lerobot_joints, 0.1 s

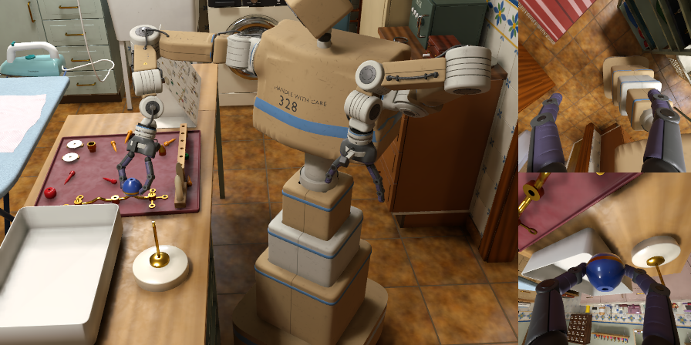R joints 105 64 -111 116 -54 -23 41, 476 -362 945, 56 6 -82, -10 100 0, 47, tips 0 -31 146, 0 33 146. L joints 139 36 -111 140 -66 30 -76, 261 227 1040, 0 0 -100, 0 -100 0, 126, tips 0 75 146, 0 -74 147. Torso joints 501. Base. Camera 1328 645 1894, -68 -45 -58, -55 84 -1
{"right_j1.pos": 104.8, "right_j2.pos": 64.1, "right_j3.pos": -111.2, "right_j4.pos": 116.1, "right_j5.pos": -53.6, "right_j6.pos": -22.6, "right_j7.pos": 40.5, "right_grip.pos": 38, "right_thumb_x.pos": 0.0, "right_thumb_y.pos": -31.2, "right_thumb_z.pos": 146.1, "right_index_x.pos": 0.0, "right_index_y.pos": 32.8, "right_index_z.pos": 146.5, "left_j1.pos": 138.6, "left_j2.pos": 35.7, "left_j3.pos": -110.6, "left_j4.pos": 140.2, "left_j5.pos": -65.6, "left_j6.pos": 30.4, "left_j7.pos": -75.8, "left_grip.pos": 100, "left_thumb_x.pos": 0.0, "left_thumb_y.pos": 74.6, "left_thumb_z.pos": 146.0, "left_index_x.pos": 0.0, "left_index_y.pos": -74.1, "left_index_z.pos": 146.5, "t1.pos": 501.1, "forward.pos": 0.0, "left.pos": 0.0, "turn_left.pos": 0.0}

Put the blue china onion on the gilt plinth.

{"right_j1.pos": 106.0, "right_j2.pos": 52.1, "right_j3.pos": -108.0, "right_j4.pos": 109.4, "right_j5.pos": -58.1, "right_j6.pos": -18.3, "right_j7.pos": 45.3, "right_grip.pos": 26, "right_thumb_x.pos": 0.0, "right_thumb_y.pos": -13.3, "right_thumb_z.pos": 141.2, "right_index_x.pos": 0.0, "right_index_y.pos": 6.3, "right_index_z.pos": 138.8, "left_j1.pos": 138.6, "left_j2.pos": 35.8, "left_j3.pos": -110.6, "left_j4.pos": 140.2, "left_j5.pos": -65.6, "left_j6.pos": 30.5, "left_j7.pos": -75.8, "left_grip.pos": 100, "left_thumb_x.pos": 0.0, "left_thumb_y.pos": 74.6, "left_thumb_z.pos": 146.0, "left_index_x.pos": 0.0, "left_index_y.pos": -74.1, "left_index_z.pos": 146.5, "t1.pos": 501.2, "forward.pos": 0.0, "left.pos": 0.1, "turn_left.pos": 0.0}
